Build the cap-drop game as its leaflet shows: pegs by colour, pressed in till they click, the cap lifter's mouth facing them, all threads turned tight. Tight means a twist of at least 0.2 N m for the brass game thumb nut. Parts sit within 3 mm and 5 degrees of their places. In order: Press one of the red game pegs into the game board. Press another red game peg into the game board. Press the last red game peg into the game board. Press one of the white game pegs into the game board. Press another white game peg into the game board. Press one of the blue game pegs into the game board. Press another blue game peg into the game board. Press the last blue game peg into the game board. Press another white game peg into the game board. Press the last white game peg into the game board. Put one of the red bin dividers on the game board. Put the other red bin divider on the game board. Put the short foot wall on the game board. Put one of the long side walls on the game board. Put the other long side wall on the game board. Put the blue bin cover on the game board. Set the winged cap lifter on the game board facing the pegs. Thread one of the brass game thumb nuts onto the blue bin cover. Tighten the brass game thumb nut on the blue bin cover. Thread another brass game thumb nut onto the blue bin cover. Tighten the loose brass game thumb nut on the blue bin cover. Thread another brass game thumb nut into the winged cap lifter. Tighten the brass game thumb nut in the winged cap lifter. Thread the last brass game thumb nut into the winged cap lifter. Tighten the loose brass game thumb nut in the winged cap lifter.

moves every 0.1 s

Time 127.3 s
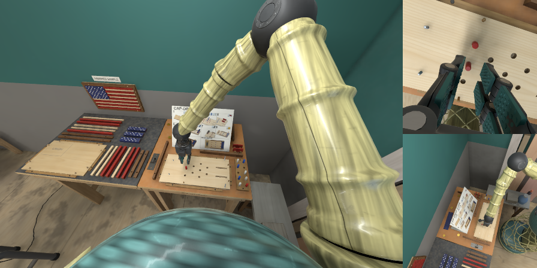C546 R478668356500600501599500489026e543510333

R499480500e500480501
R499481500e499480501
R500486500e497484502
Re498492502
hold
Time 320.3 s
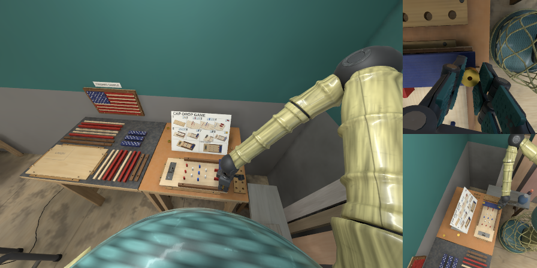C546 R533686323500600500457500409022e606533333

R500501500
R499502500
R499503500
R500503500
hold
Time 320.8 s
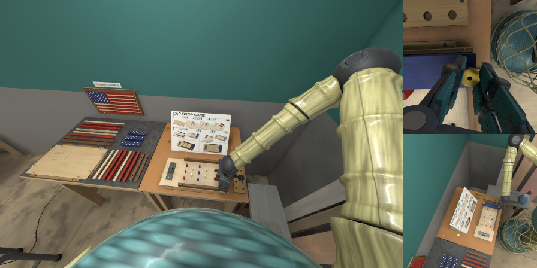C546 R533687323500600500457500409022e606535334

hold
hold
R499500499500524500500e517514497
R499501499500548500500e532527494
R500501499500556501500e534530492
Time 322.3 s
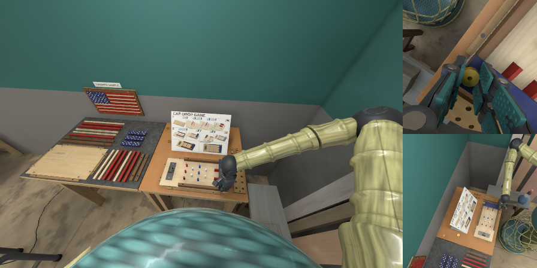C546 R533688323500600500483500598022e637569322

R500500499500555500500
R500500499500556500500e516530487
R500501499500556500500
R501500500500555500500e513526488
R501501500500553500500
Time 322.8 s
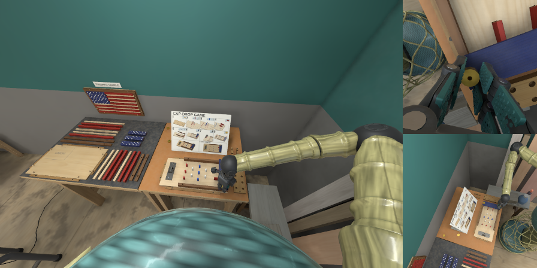C546 R533688323500600500575500566022e643583317

R501501500500553500500e509523489
R501501500500553501500
R501500500500553501500e508523488
R501500500500552500500
R501500500500552500500e506522489
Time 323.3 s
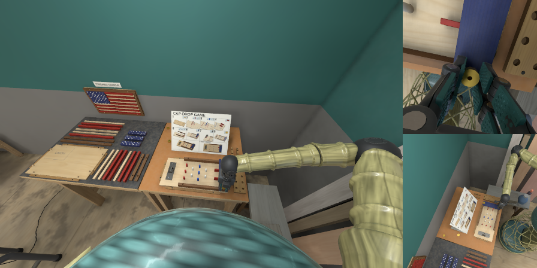C546 R533688323500600500596500473022e647594312

R501500500500553500500
R501499500500553501500e507521487
R501499500500552501500
R501499500500553500500e505522488
R501499500500545500512
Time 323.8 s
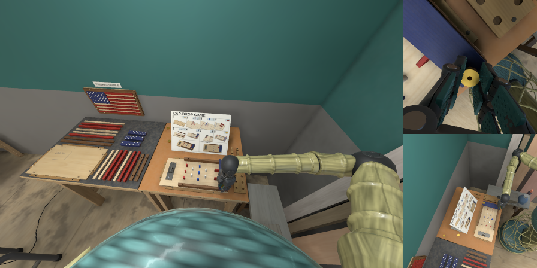C546 R533688323500600500531500405022e650605306

R501499500500525500500
hold
hold
R499500500500491500500
R499499500500471500500e498489506
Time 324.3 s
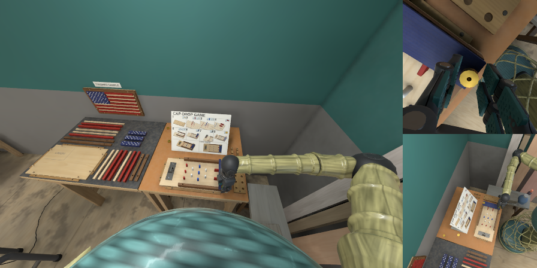C546 R533688323500600500529500404034e650607305

R499499500500454500500e497483509
R499499500500447500500e497480510
R499500500500446500500
R500500500500446500500e495479510
R500499500500447500500e495480509
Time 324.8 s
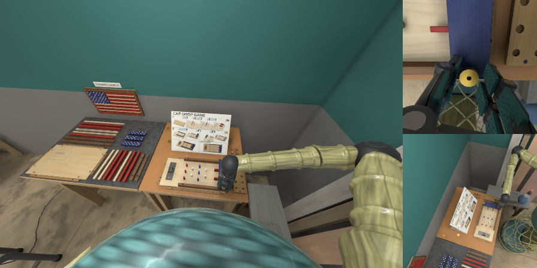C546 R533688323500600500596500471034e648596310

R499499499500446500500e494480510
R499499500500446499500e492479512
R500500500500447499500
R499499500500446500500e492478510
R499499500500446500500
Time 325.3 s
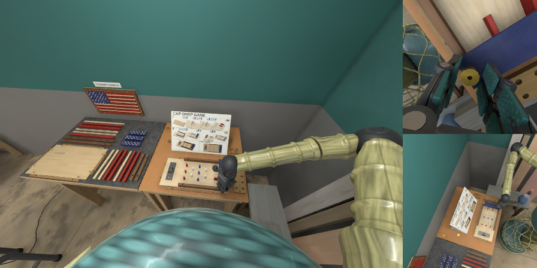C546 R533688323500600500575500566034e645584316

R500500500500447500500e492479509
R500500500500447500500e490479509
R499499499500446500500e490478510
R499499500500446500500e488476510
R499500500500446500500e486478510
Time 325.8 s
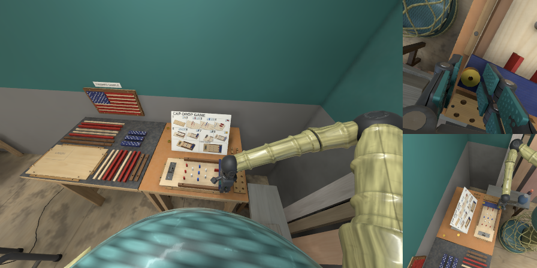C546 R533688323500600500485500599034e639572321

R500499500500446500500e487476509
R500499500500446500500e485477509
R500500499500446499500
R499499500500447499500e481474511
R499499500500446500500
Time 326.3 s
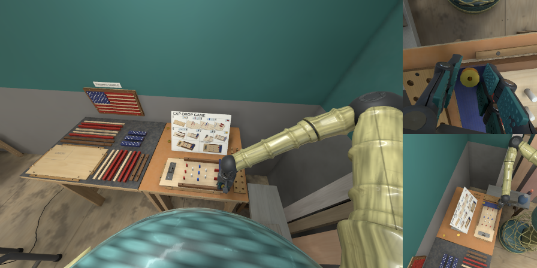C546 R533688323500600500408500540034e631559326

R500500500500446500500e482476508
R500500500500447500500
R499499500500445500500e476473509
R499499500500444500500
R499500499500444500500e472473508
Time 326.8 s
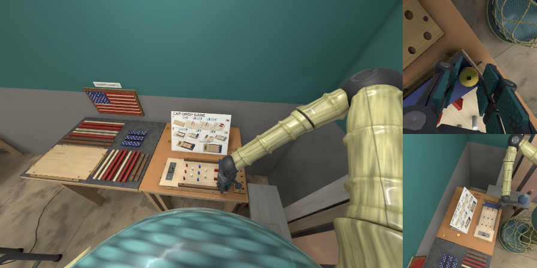C546 R533688323500600500418500442034e618545331

R500500500500451500500
R501499500500471500500
hold
hold
hold
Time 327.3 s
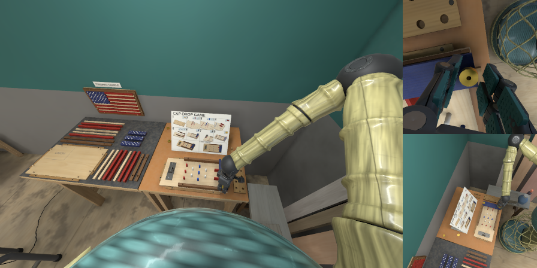C546 R533687323500600500444500417034e610537333

R499500500500500500466
R499499500500504500500e504505499
R499499500500524500500e517514496
R499499499500545500500e526523494
R500499499500555500500e529527492
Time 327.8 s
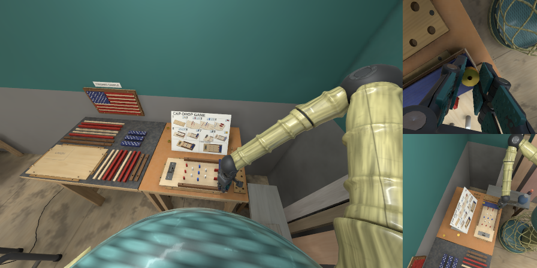C546 R533688323500600500414500449022e616543332

R500499500499556500500e528528491
R500499500499556500500e527528490
R500499499500555500500e525527490
R500499499500554500500
R500499500500554500500e520526490
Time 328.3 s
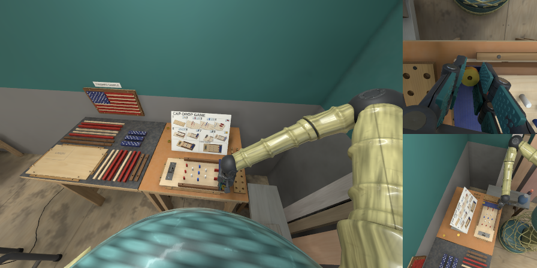C546 R533688323500600500412500548022e629557327

R500499500500554500500
R500499500500554500500e519526489
R500499499500554500500
R500499499500553500500e514523490
R500499499500554500500e515525490
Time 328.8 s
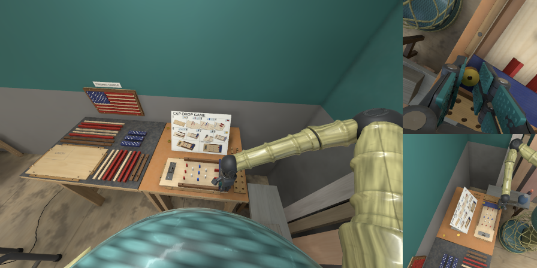C546 R533687323500600500493500600022e638570322

R500499499500554500500
R500499500500554500500e511523490
R500499500500554500500
R500499500500554500500e511523489
R500499500500553500500
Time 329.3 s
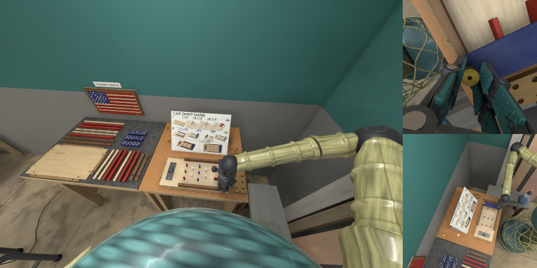C546 R533688323500600500581500559022e644584316

R501499500500553500500e509521489
R501499500500553500500e509523488
R501499500500554500500
R501499500500555500500e506519490
R501499500500554500500e506521489
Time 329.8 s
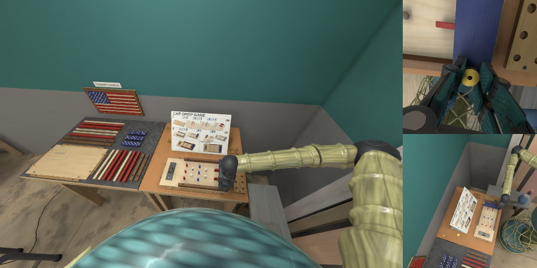C546 R533688323500600500593500463022e648595311

R501499500500554500500e506522488
R501499499500553500500
R501499499500553500500e505519489
R501499500500551500512
R501499500500534500500e503513492
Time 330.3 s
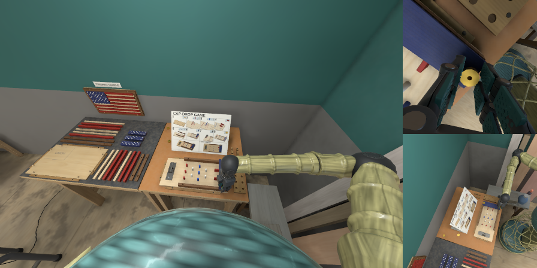C546 R533688323500600500524500403033e650606305

R500500499500513500500
R499501499
R498500500500497500500
R499499500500479500500
R500500500500459500500e499484508
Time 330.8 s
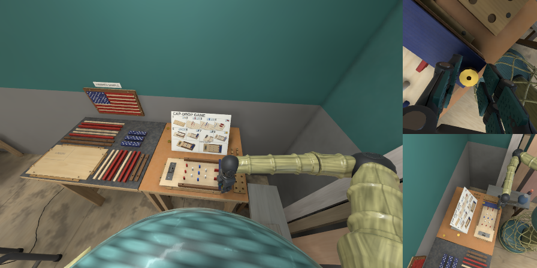C546 R533688323500600500538500408034e650606305

R500500500500448500500e497482509
R499500500500446500500
R499499500500446500500e497479510
R499499500500447500500
R499499500500446500500e496479510
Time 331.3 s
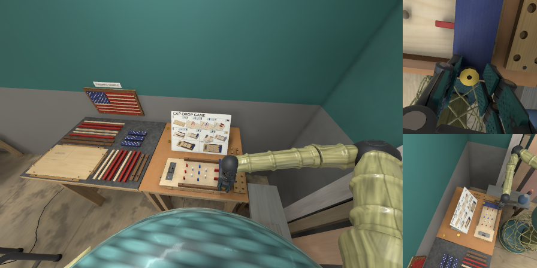C546 R533688323500600500599500483034e648595311

R499499500500446500500
R499500500500446500500e493480510
R500499500500446499500
R500499500500447499500e492480510
R499499500500447500500
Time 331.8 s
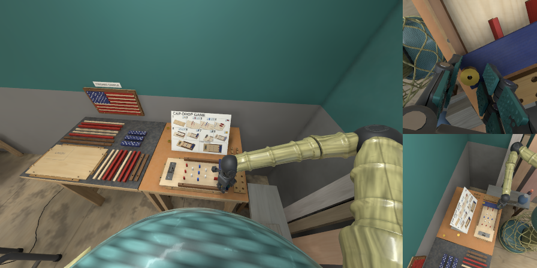C546 R533687323500600500567500574034e644583316

R499500500500446500500e492479509
R499499500500446500500
R500500500500446500500e489478509
R500499500500446500500
R500499499500446500500e485475510
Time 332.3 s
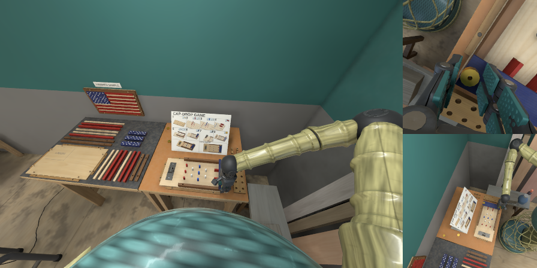C546 R533688323500600500473500596034e638571322

R499499499500446499500e486478510
R499500499500447499500
R500500501500446500500e482473510
R500500500500447500500e482475509
R499499500500446500500e483477508
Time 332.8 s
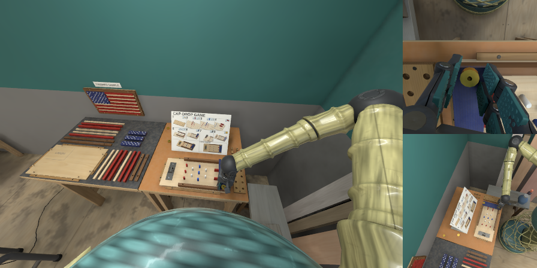C546 R533688323500600500404500529034e629558327

R499499500500446500500
R500500500500446500500e476472509
R500499500500444500500e475472508
R500499499500444500500e472472508
R500499500500445500500e469471508
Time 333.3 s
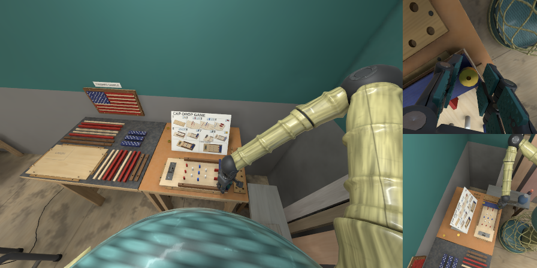C546 R533688323499600500426500433034e616543332

R499500500500462499500
R499500500500485499500
hold
hold
hold
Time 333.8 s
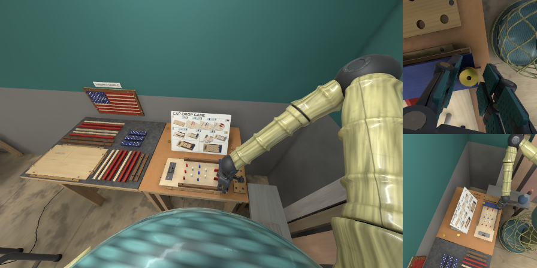C546 R533688323500600500444500417034e610538333

hold
R499499500500500500466
hold
hold
hold
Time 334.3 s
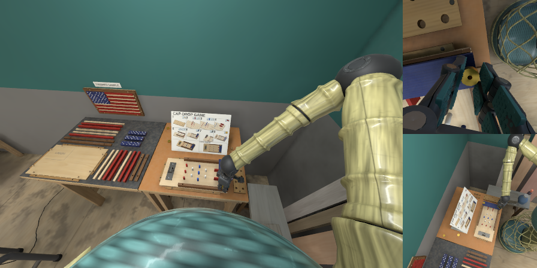C546 R533688323500600500444500417023e610538333

R499500499500509500500e510508498
R499500499500531500500
R500500499500549501500e527524493
R500500499500555501500e531529491
R500500499500557501500e532532489
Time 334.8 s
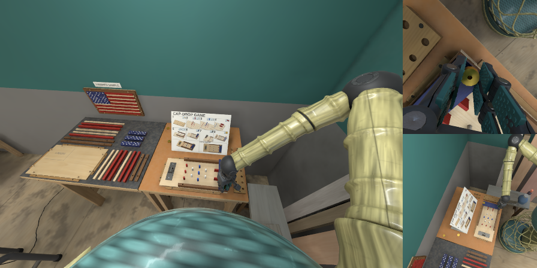C546 R533688323500600501404501474022e620547331

R500500499499556501500e528530489
R500500499499555501500e525528489
R500500499500555500500e522528490
R500500499500554500500
R500500500500555501500e519526489
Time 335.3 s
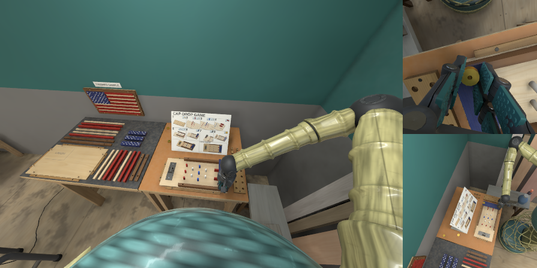C546 R533688323500600500427500568022e632561326

R500500500500555501500e519528488
R500500500500555500500e517528489
R500500499500554500500
R500500499500554501500
R500500500500554501500e514524488
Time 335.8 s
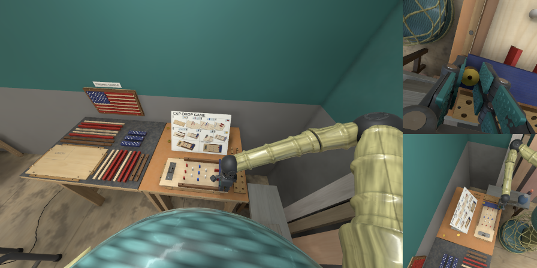C546 R533688323500600500510500600022e640574320

R500500500500553500500e514527488
R500500500500554500500e511526489
R500500500500554500500
R500500500500554500500e511522489
R500500500500553501500
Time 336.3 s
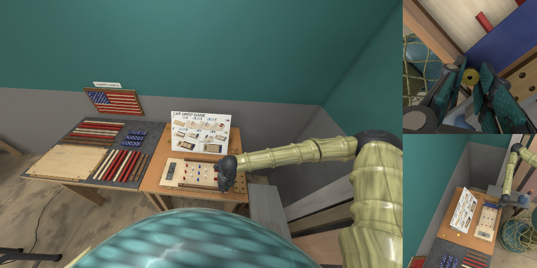C546 R533688323500600500593500536022e645587315

R500500500500553501500e507522489
R500500500500553501500e508523488
R500500500500554501500e507522488
R501500500500555500500e506523488
R501500500500554500500
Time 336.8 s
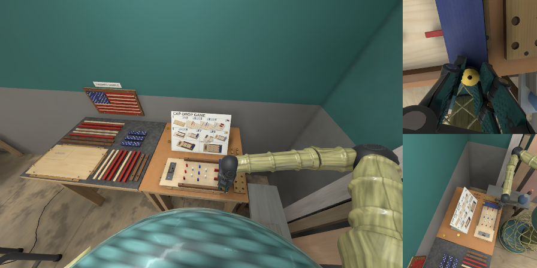C546 R533688323500600500580500440022e648599309

R501500499500553501500e505520488
R501500499500553501500e504520488
R501500499500547500511e504520489
R501500499500527500500
R500500500500509500500
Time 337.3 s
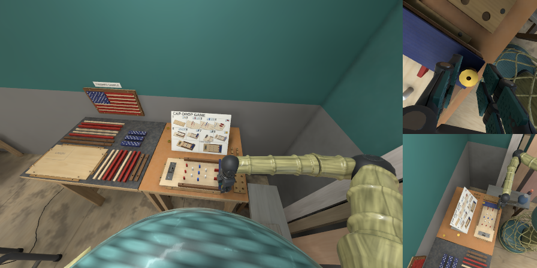C546 R533688323500600500520500402034e650608304

hold
R499500500500493500500
R499500500500473500500
R499500500500455500500e498482509
R500499500500447500500e497481509
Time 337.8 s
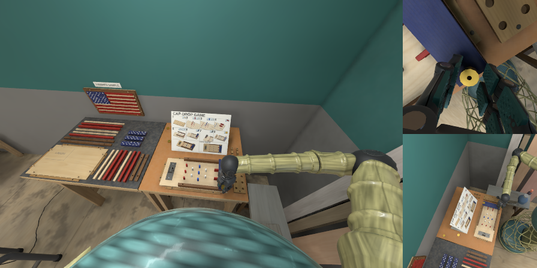C546 R533688323500600500561500421033e649604307

R500499500500446500500
R500499500500446500500e496479510
R499499500500446500500
R499500499500447500500e494480510
R499499500500446499500e493480511
